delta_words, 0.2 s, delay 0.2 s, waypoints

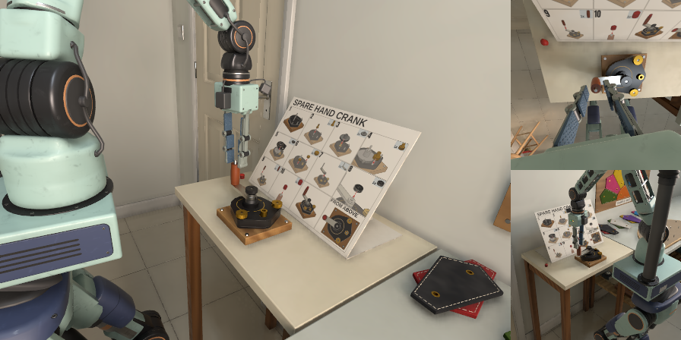R -36 273 726, 2 100 -2, 71 -3 -70, 36. Base. Camera 416, 2 39 92, 100 -5 0

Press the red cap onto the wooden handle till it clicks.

R right 4 up 21 away 53 ccw 15 tipleft 1 B499500500
